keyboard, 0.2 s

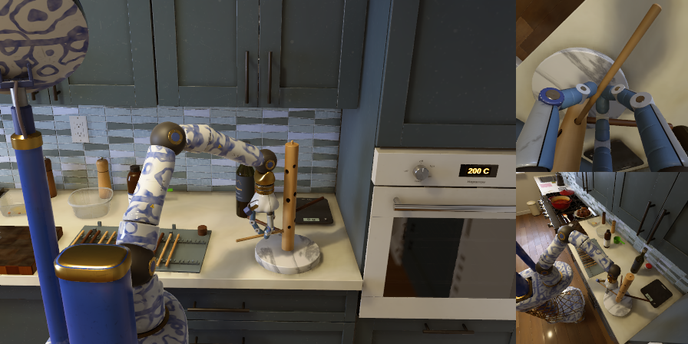R 32 798 1404, 1 100 0, -41 0 91, 4, tips 0 -15 146, 5 5 145, -7 5 145. Base. Camera 906, 1 38 92, 100 -1 0

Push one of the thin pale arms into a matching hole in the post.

> a3 r1 w16 e11 x4 thumb 0 1 0
